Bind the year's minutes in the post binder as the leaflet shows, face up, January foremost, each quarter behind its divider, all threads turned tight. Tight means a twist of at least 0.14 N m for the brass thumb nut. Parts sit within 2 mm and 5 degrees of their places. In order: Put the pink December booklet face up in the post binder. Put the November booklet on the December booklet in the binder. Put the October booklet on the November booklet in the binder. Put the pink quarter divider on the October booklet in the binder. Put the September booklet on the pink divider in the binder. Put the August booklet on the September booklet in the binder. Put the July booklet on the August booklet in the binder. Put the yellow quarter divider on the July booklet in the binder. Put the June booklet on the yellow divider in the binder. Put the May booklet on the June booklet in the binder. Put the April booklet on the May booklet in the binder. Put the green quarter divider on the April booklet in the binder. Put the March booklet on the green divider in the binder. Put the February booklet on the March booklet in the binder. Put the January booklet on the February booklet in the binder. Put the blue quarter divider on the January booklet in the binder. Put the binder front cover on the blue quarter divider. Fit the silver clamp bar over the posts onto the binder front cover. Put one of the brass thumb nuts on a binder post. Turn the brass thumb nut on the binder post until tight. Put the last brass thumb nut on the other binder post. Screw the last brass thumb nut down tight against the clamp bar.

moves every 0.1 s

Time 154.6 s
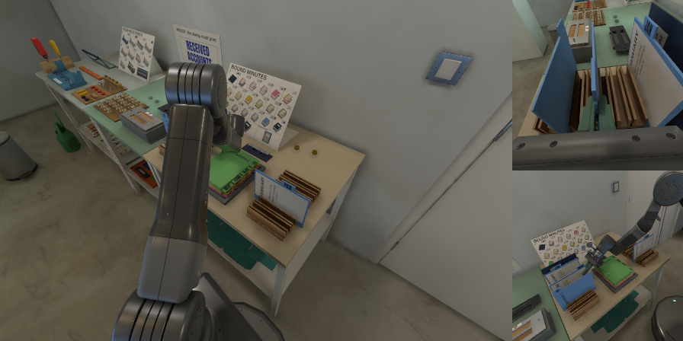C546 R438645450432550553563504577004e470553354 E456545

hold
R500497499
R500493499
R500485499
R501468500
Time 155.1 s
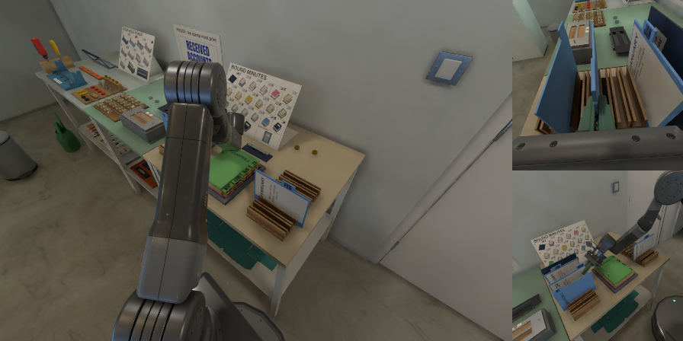C546 R438642450432550553563504577004e470551353 E456545

R501452500
R502439500
R501435500
R502433500
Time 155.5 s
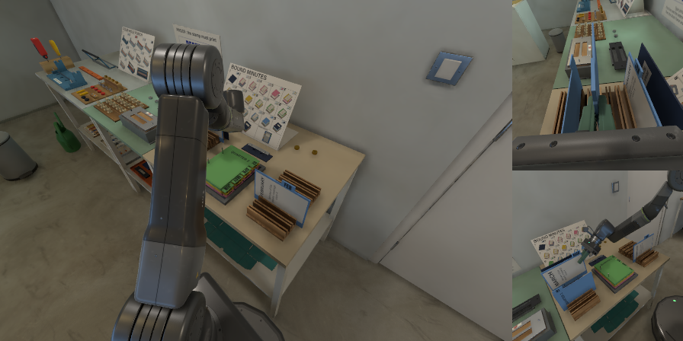C546 R439619451432550553563504577004e470541343 E456545

R503436499
R506447495501501502500
R508462490500503504500
R512481481500507509500
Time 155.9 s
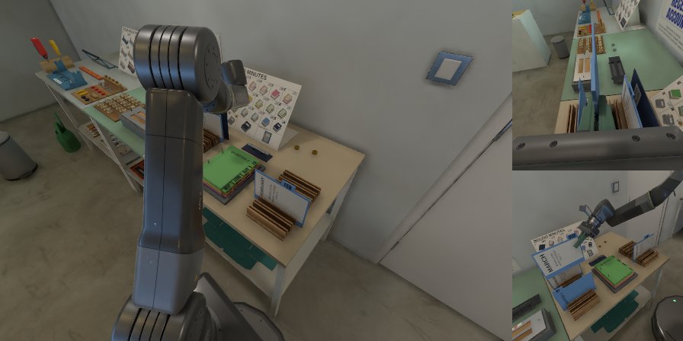C546 R441599450432549554564504576004e471533334 E456545

R514496473499511514500
R515505465499516520500
R515508460498520525500
R515510456497523528500
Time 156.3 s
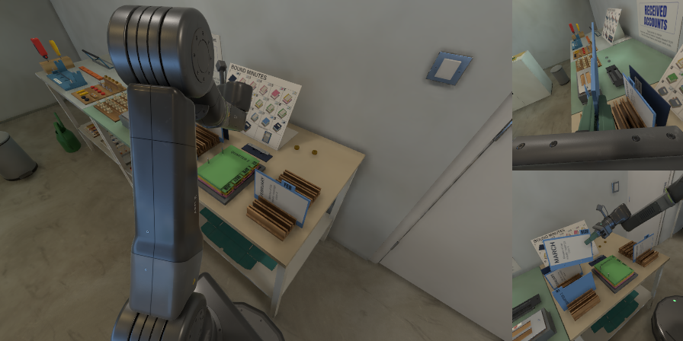C546 R448598436435531569576527560004e470526324 E456545

R514510455497525530500
R512508456497526531500
R510507458496526531500
R508508460496526531500
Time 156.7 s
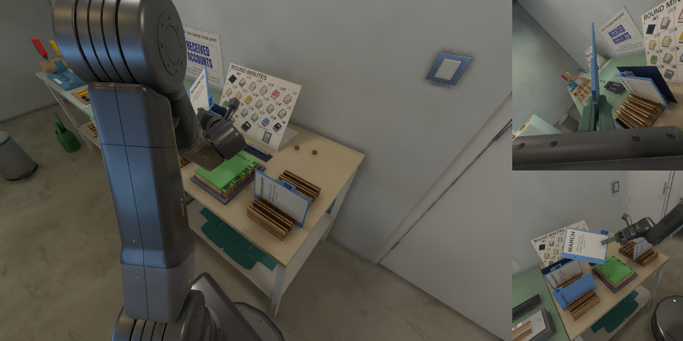C546 R453601420452511587574559533004e463521316 E456545

R508511461497526531500
R508518464498526531500
R509527466498525531500
R511535470497523528500
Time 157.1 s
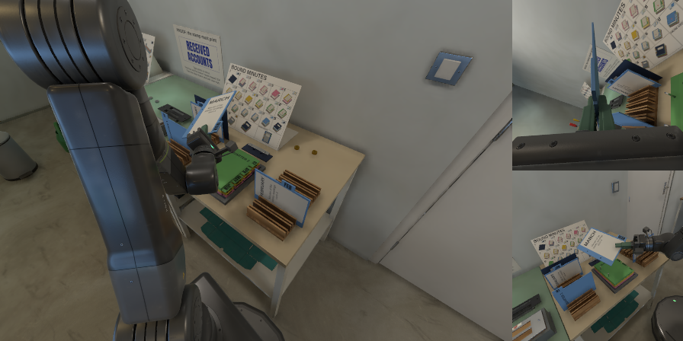C546 R458610402491501600542591503004e451521317 E456545

R513539474497521525500
R514541479499516520500
R513542483500511514500
R512544488500507508500
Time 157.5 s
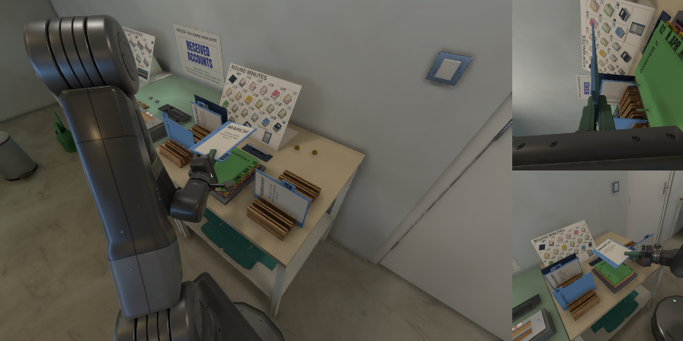C546 R464627392514505599513599493004e441532332 E456545

R509543491500503504500
R506539495
R503531497
R500519498
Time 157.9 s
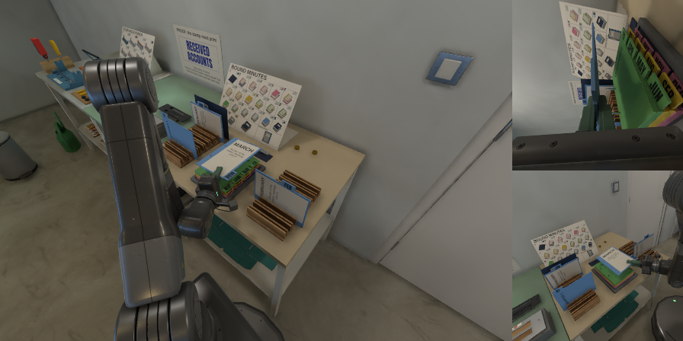C546 R467643390517506598509599492004e437551351 E456545

R499509499
hold
R500500499
hold
hold
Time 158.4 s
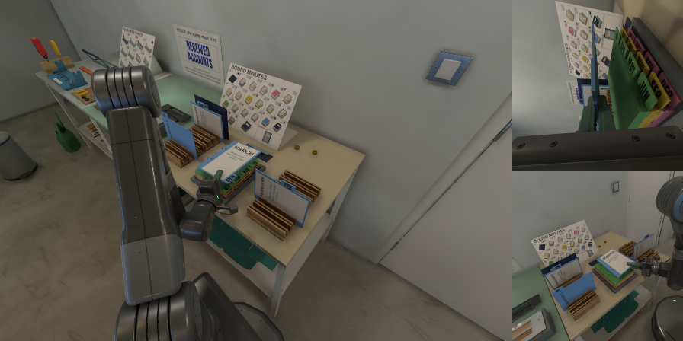C546 R467646390517506598509599492004e436554353 E456545

R499499500
R497499502
R494499506
R492499508
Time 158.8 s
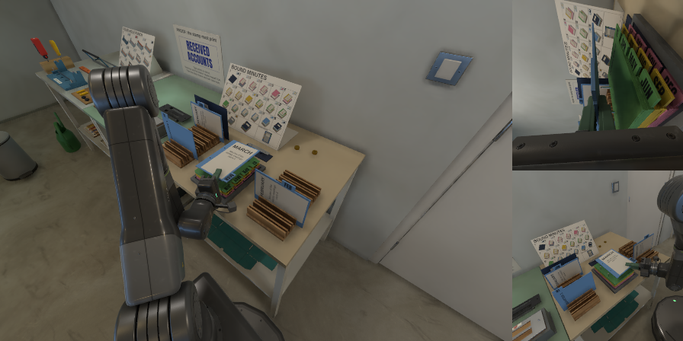C546 R465646392517506598509599492004e435554353 E456545

R491499508
R493499507
R495501504
R498503501
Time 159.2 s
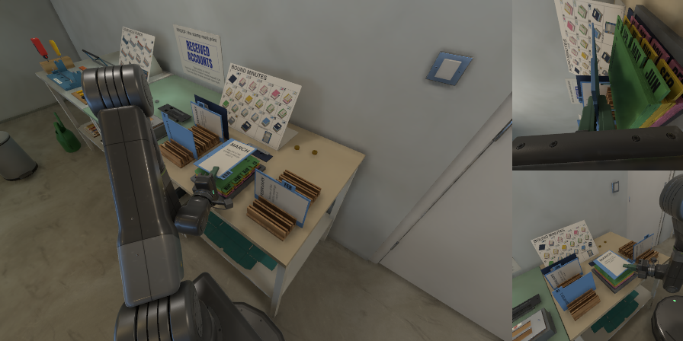C546 R463647394517506598509599492004e433553351 E456545

R500504499
R500505499
R500505499
R500505499
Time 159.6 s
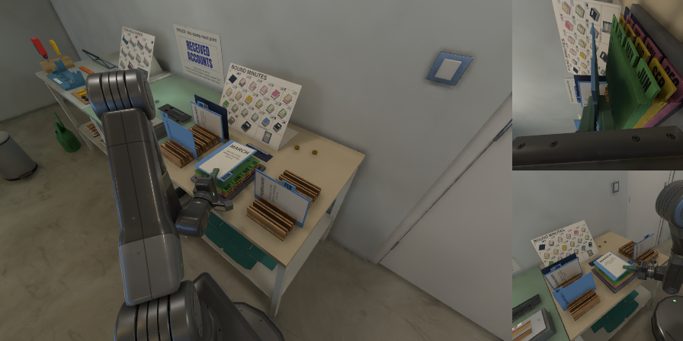C546 R463649395517506598509599492004e433556353 E456545

R500502498
R500501498
hold
R501500499
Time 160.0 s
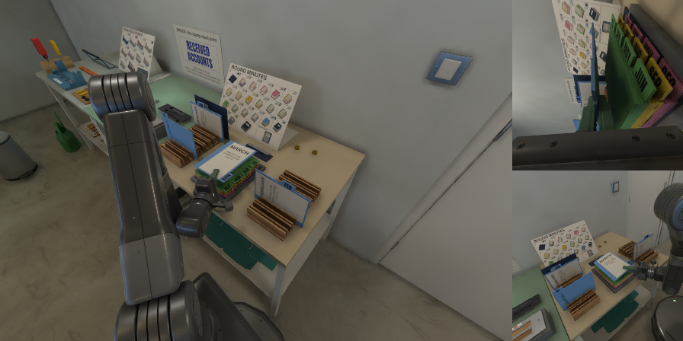C546 R463650394517505598509599493004e432557354 E456545

hold
hold
R500502499
R500505498
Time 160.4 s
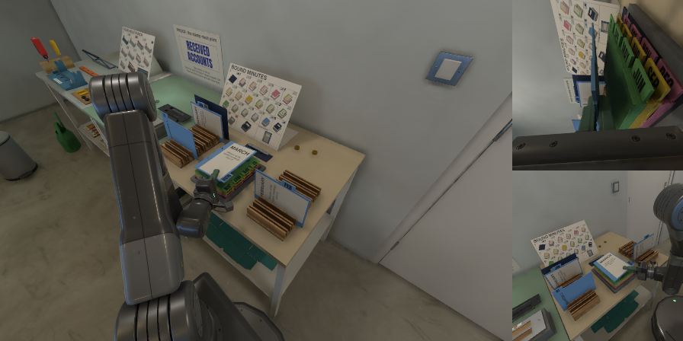C546 R463651395516506598509599492004e432558355 E456545

R500506498
R500506499500500500510
R500504499500500500509
hold
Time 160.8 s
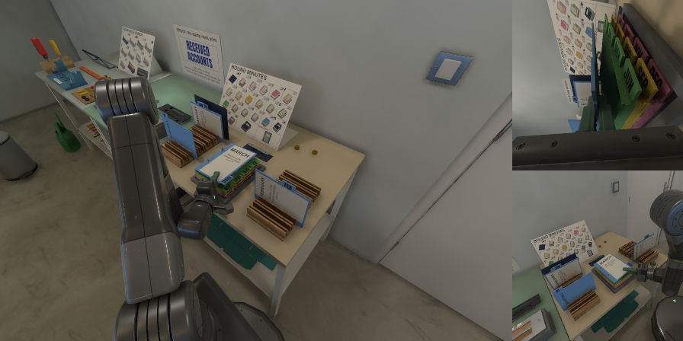C546 R463653395516506598509599492004e432561357 E456545

hold
hold
hold
R501499498
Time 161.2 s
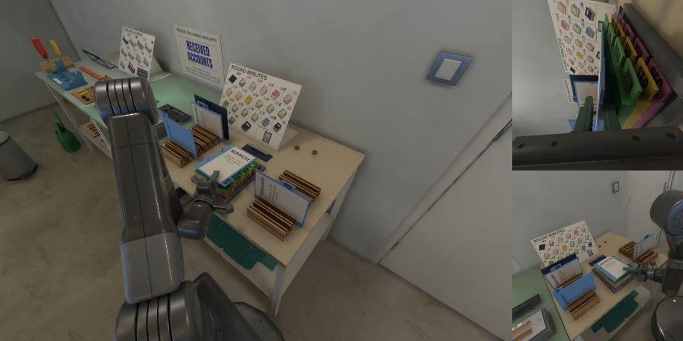C546 R463653395516506598509599492013e432561357 E456545

R501499494
R502498489
R504498480
R507498471
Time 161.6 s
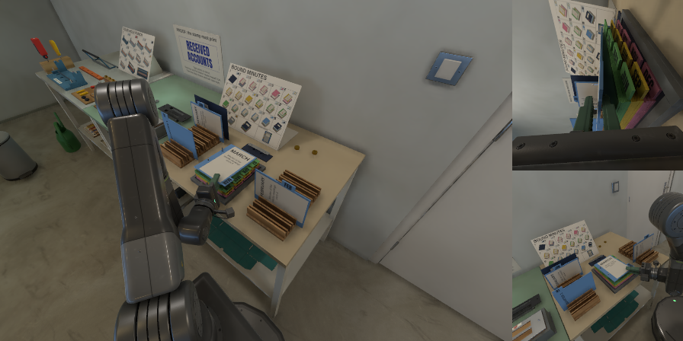C546 R464653389516506598509599492013e431562357 E456545

R507498467
R507494468
R505482475
R504468483501500499506
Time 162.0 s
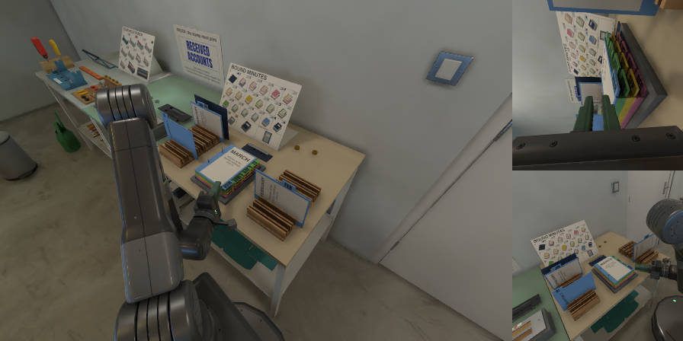C546 R467648377516506598509599492013e429566359 E456545

R503455493501498498500
R503447500501496496500
R507442506501494493500
R512441511501491489500
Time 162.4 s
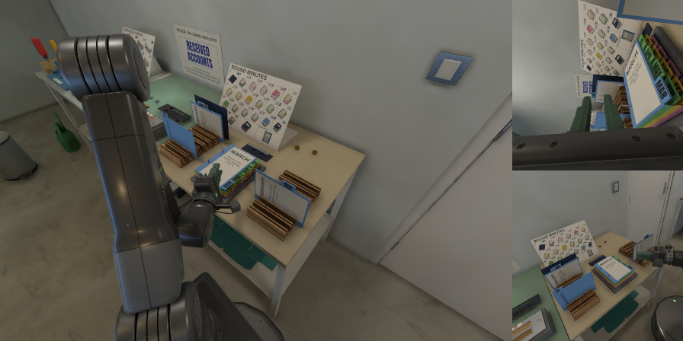C546 R469626379510504599518598494019e441537339 E456545

R520443513502487485500
R527448512502484482500
R532461509502484480500
R534478503502484480500
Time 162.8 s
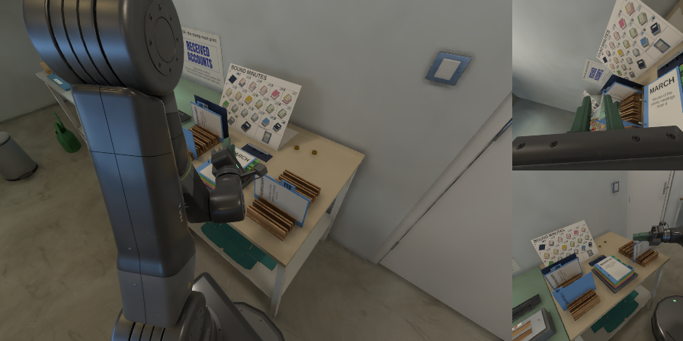C546 R480606384489501599543590504019e465518310 E456545

R536491500502484481500
R539497497502484481500
R542499493502483480500
R544501486502481478500
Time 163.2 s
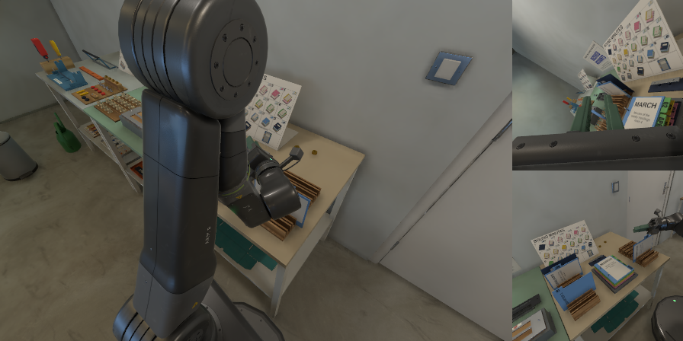C546 R498605382466505594565574519019e485519304 E456545

R546502479503479475500
R545503470503478473500
R542503463503477473500
R540504460502477473500
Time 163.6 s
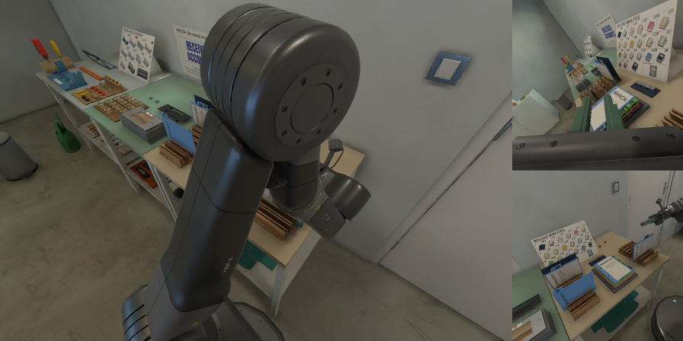C546 R517606369443519580578544545019e502522294 E456545

R540505459502477472500
R540506460502478474500
R539507462502479476500
R533517468502482480500
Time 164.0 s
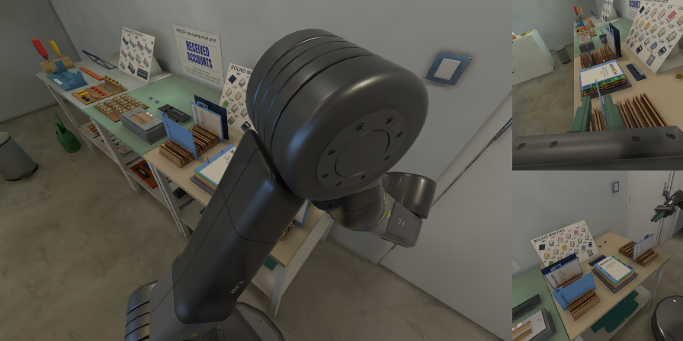C546 R534609352432541561571514569019e511525287 E456545

R526528475501486484500
R517538484501491489500
R510543490500495494500
R504544496500497497500
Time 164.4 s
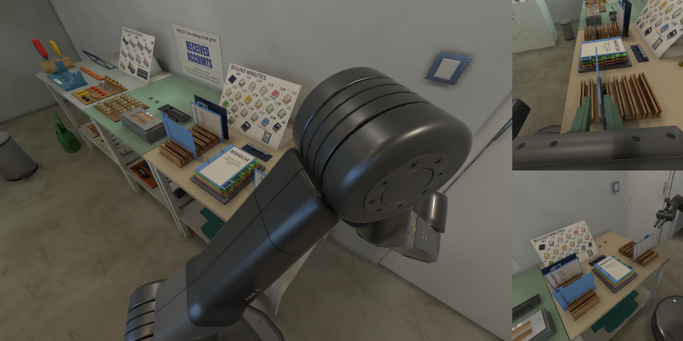C546 R542626345431549554563504577019e522532286 E456545

R501541499
R499530500
R498518500
R498507500
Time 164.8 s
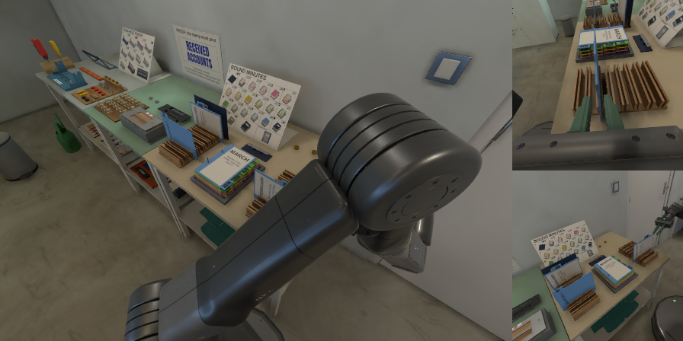C546 R542637345431549553563503578019e529538288 E456545

hold
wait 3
R498500501
hold
R498500501
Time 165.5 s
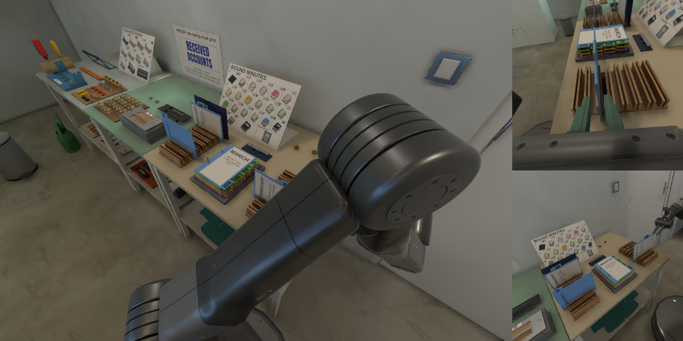C546 R542638345431550553563503578019e529539288 E456545

hold
hold
R493503504
R486508509
R480513515
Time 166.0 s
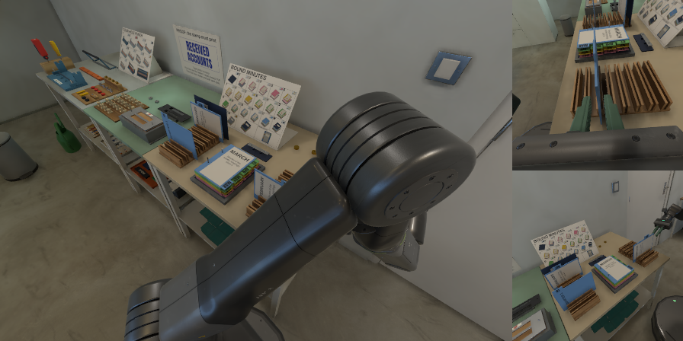C546 R539639347431549553563503578019e529539290 E456545

R478515517
R481513514
R486508509500500499482
R492503505
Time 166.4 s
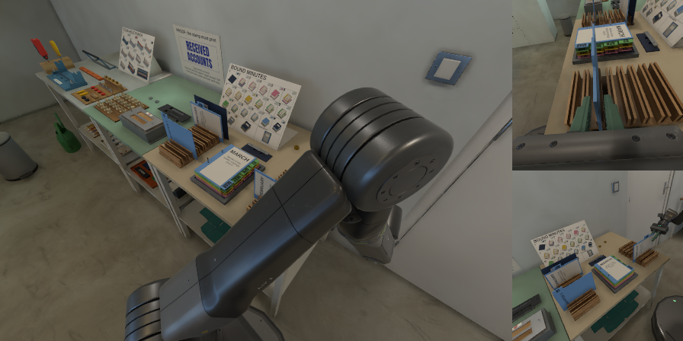C546 R532644353431549553563503578019e529540295 E456545

hold
R499500500
hold
hold
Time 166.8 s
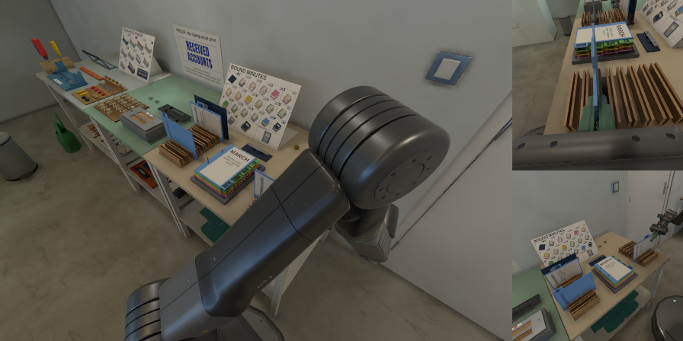C546 R531645353432550553563503578004e529540295 E456545

R499499500500500500500
R499494500
R499486500
R500467501
R500450501
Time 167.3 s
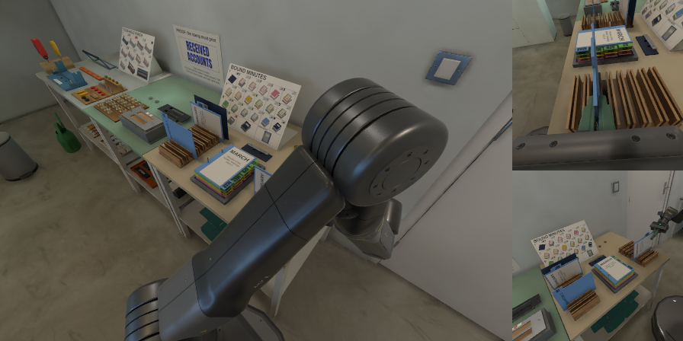C546 R531638353432550553563503578004e525536293 E456545

R500437501
R500433502
R501432502
R500435503500500501500
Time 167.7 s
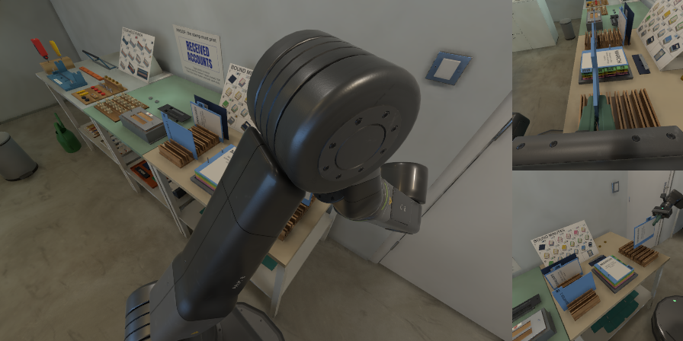C546 R532611354432551553563503578004e510525288 E456545

R499448505500502503500
R497464510500504505500
R492483517500508510500
R486498524499512515500
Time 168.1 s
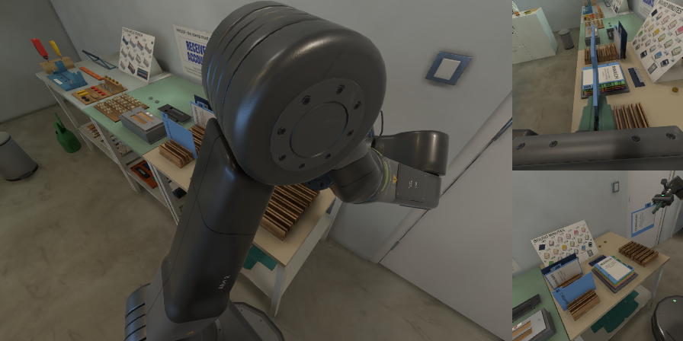C546 R531595358432546557567509574004e503521287 E456545

R477507529499517521500
R470510533498521526500
R463510535497525529500
R459509535497526531500
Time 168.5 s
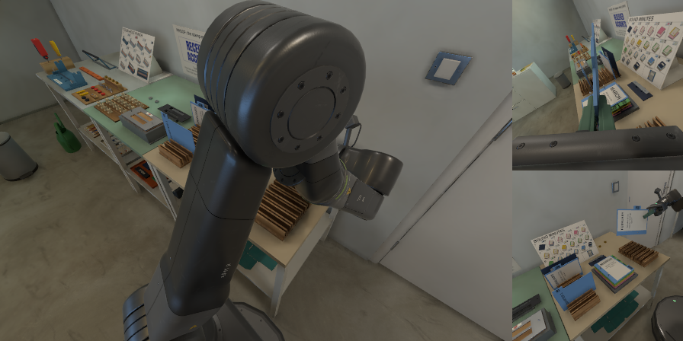C546 R520598372439524575577537551004e501521292 E456545

R455507533497526531500
R453505530497525530500
R452503525497523528500
R454502521497521525500
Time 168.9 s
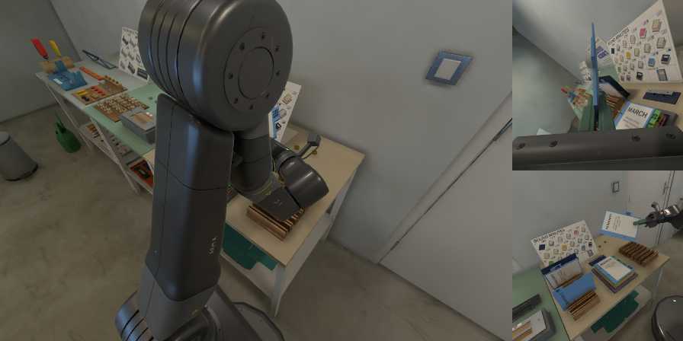C546 R501601385464506593566572522004e488519301 E456545

R456502518498520523500
R458503515498519522500
R459507512498518521500
R460513509498517521500
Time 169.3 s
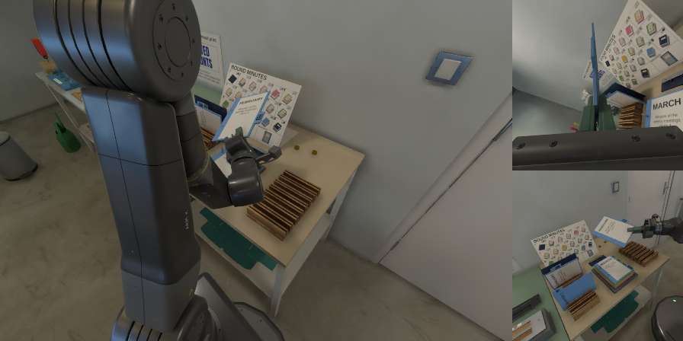C546 R484602392490501600543590503004e468517307 E456545

R463523505498517521500
R467533501498516520500
R474541497498513516500
R481546493499509511500
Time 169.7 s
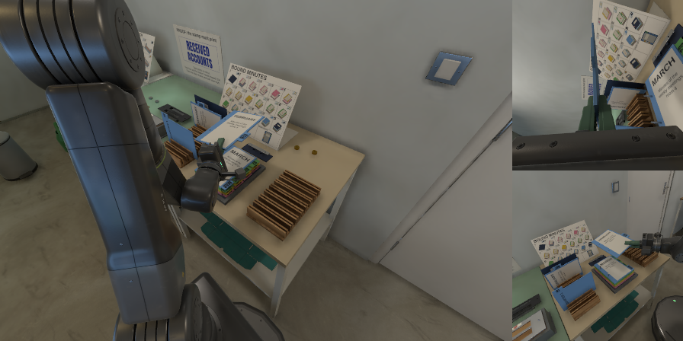C546 R471616393513505599515599494004e450522318 E456545

R488549491499505506500
R494551494
R498548497
R499542498
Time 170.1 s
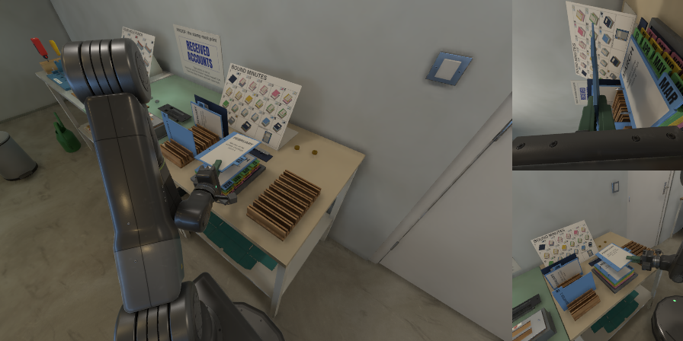C546 R467637390517506598509599492004e439542343 E456545

R499530498
R500517499
R500507499
hold
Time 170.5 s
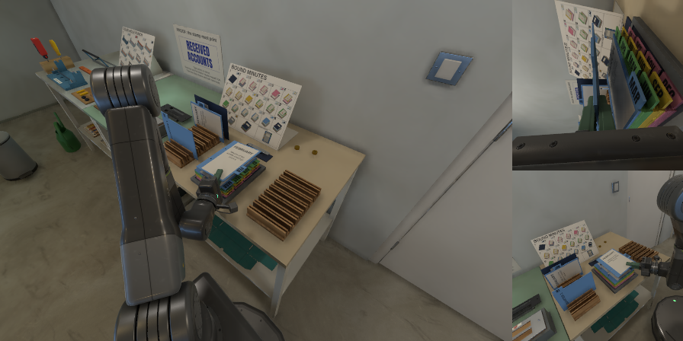C546 R467646390517506598509599492004e436554353 E456545

R500499498501500500500
hold
hold
R499499501
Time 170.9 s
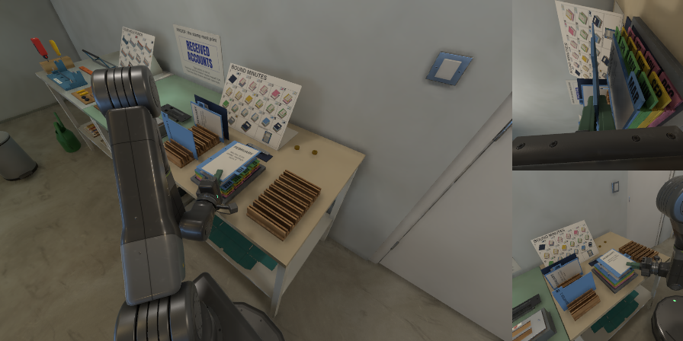C546 R467646390517506598509599492004e436554353 E456545

R497499503
R495499505
R493499507
R493499508
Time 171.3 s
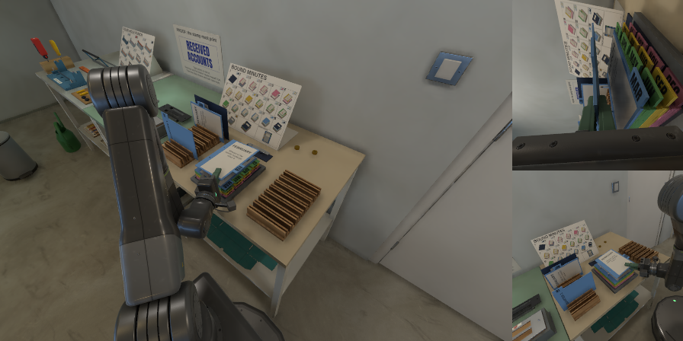C546 R465646393517506598509599492004e435553352 E456545

R493499507500499500500
R496501504
R498503500
R500504499
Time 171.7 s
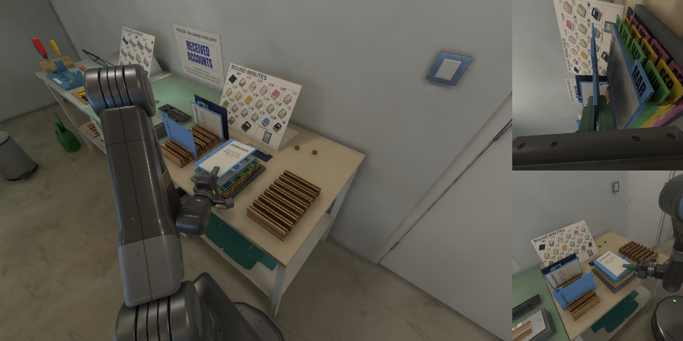C546 R463647395516506599509599492004e434553352 E456545

R500504499
R500505499
R500505499
hold
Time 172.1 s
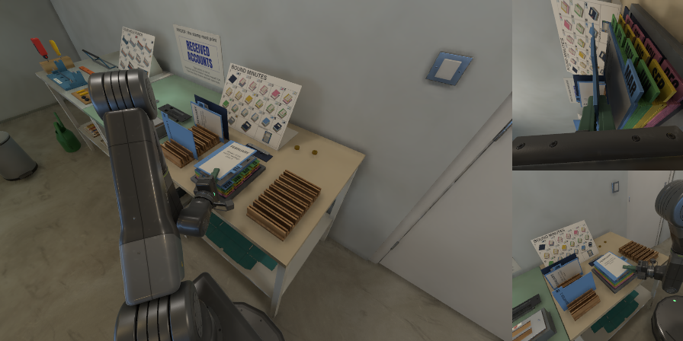C546 R463649395516506599509599492004e433556354 E456545

R500501499
hold
hold
hold
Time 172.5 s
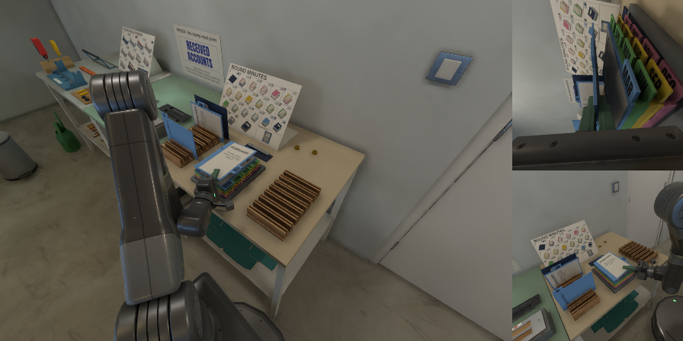C546 R463650395516506599509599492004e433557354 E456545

hold
hold
R501499498
R501499497
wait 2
R501500497
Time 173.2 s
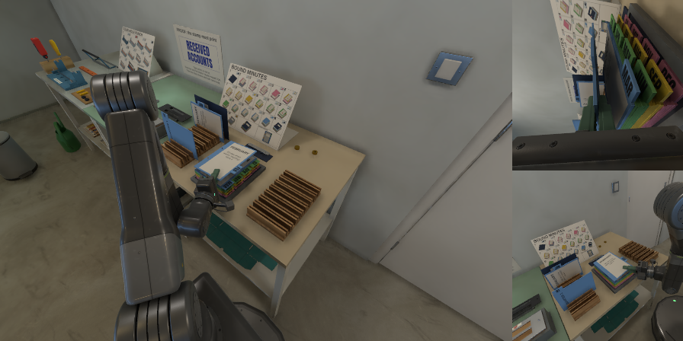C546 R463650395516506599509599492004e433557354 E456545

R501502497
R501504497
R501504498500501500510
R501503498499501500509
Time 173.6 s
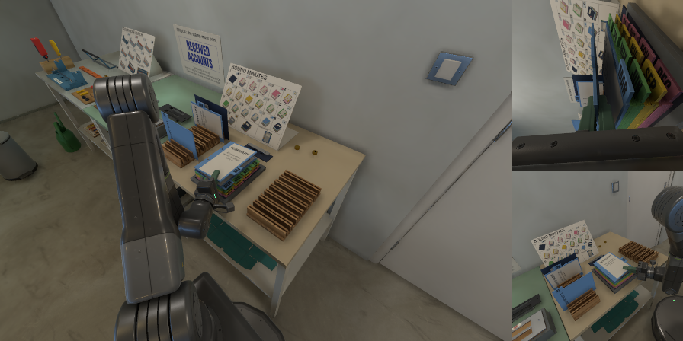C546 R463651395516506599509599493004e433559356 E456545

hold
R501500498500500499500
R501499498
R501499494
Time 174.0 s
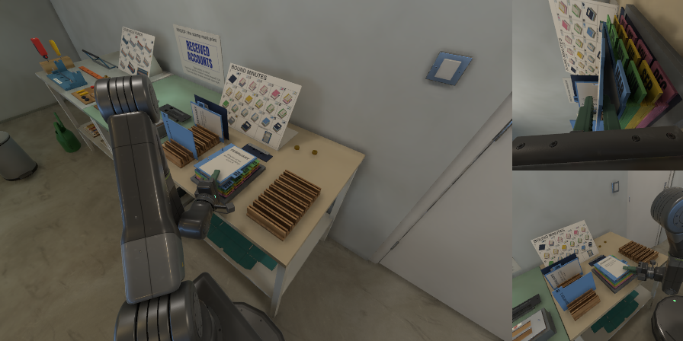C546 R463652394516506599510599492013e433560356 E456545

R502499489
R504499479
R507498470
R507497466
